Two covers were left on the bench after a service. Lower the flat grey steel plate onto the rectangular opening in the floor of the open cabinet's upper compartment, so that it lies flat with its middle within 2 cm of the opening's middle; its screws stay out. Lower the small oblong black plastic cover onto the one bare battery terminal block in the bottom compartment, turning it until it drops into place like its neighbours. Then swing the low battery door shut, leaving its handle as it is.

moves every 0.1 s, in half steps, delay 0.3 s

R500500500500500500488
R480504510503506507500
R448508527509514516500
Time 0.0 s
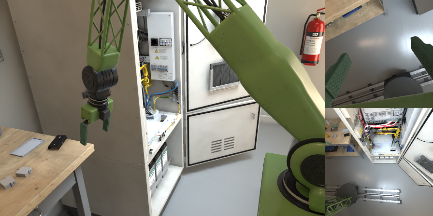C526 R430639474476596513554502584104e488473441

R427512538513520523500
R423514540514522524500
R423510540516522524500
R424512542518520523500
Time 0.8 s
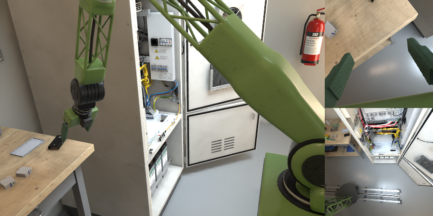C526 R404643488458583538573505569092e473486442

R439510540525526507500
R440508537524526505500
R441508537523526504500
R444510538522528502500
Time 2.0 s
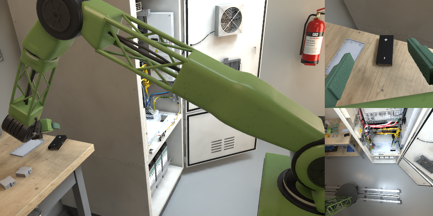C526 R367649512497552585599493509092e439528434

R455514522496532506500
R454516521492530507500
R454516519489530509500
R454516521485528510500
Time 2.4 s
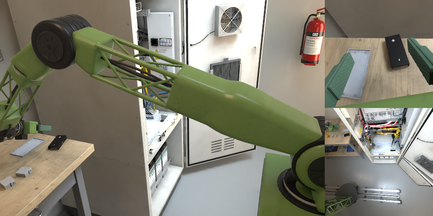C526 R357652518517554582598496482092e432546436

R464514517487520510500
hold
R496500502
hold
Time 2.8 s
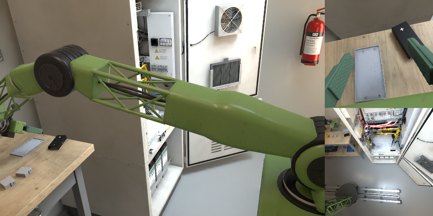C526 R347656522529564571593499463092e428567441

R500502500500500500500
R500500500
hold
R491514504
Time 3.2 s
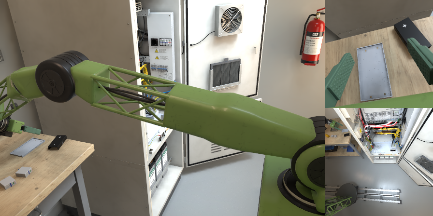C526 R347656522529564571593500462092e427567441

R473540507
R461562509
R463564509
R475554508
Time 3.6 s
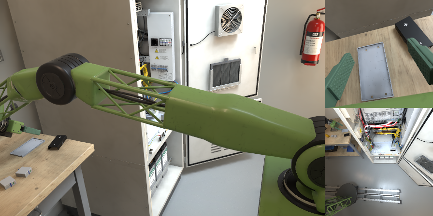C526 R344659523529564571593500462092e426575441

R487542505
R494534502
R498528501
R500524500
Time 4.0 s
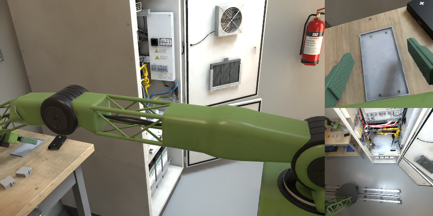C526 R338672524529564571593499462092e424597442

R500514500
hold
hold
R500504500
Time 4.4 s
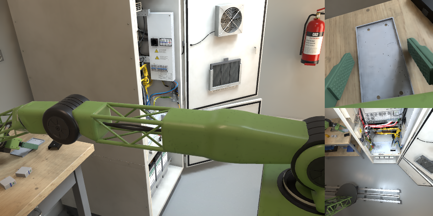C526 R338676524529564571593500462092e424602442

R500506500
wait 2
R500502500498500501494
R500500500498500501490
R500500500500500500471
hold
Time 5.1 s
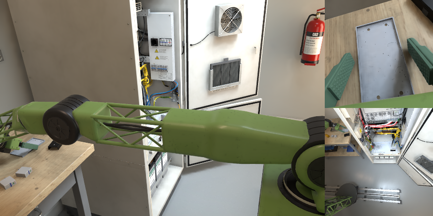C526 R338676524529564571593500462091e424602442

hold
hold
hold
R500494500
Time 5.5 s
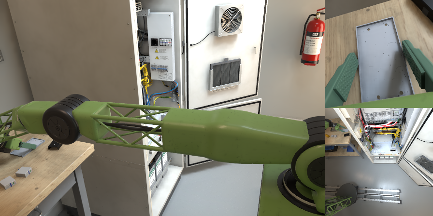C526 R338677524529564571593500462075e424602441

R508460499
R516426496
R530428490497498499500
R542466485497496499500
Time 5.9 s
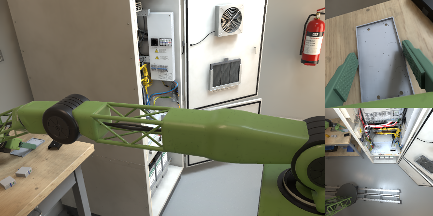C526 R338676524529564571593500462075e424597441

R550482484498494496500
R559484480498492496500
R573492477498492496500
R583496475498494496500
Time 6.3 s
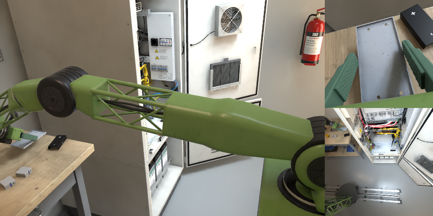C526 R346664522527564572594499465075e427570441

R588496471498492496500
R593498469498492496500
R596496470498492494500
R594498471498492494500
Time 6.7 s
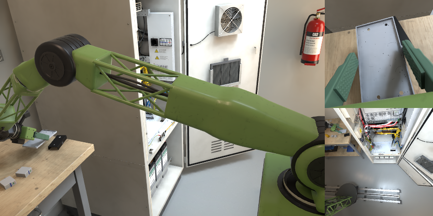C526 R362662517524564573596497471075e433547439

R594498471498492496500
R594498471498492496500
R594498471498492494500
R594498471500490494500
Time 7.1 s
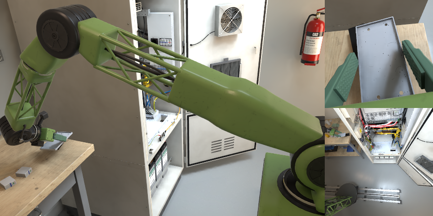C526 R383662510521564574597494478075e439530438

R594498471500490496500
R594498471498492496500
R592498471498492494500
R594498471500492494500
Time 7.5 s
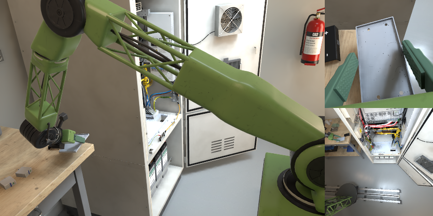C526 R404662504517564575599491486075e445518437

R594498471500492496500
R594500471498492496500
R594498471498492496500
R581498476500492496500
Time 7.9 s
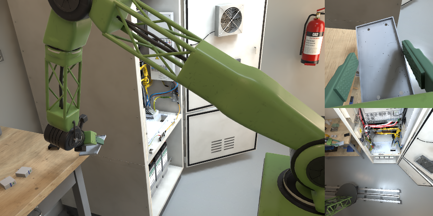C526 R425662497513564576599487493075e450510436

R544500486
R512500497499500498500
hold
hold
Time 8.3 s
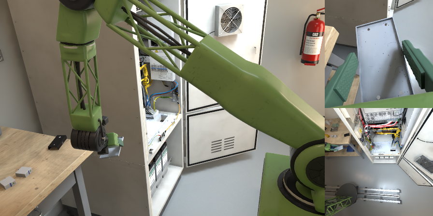C526 R444661491510564576599485500075e453506437

hold
hold
B500497495
B500490483
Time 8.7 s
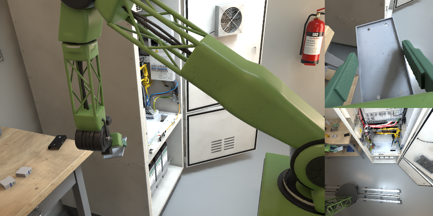C526 R444661491510564576599485499075e453506437

B500482468
B500474455
B502467444
B504462435
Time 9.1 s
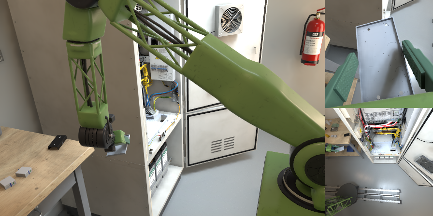C526 R452661502514564575599485494075e458506448

B505459430
B507459429
B509461432
B511465437
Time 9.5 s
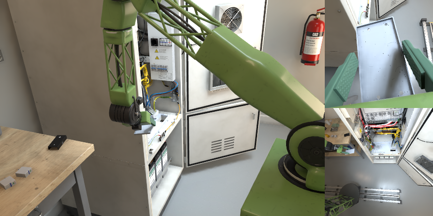C526 R484661544528565571596485476075e480506489

B511471445
B509477456
R498498496 B507484470
B504493485
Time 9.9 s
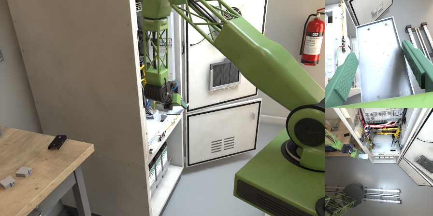C526 R521662581541565564589485458075e506506528

hold
hold
hold
hold
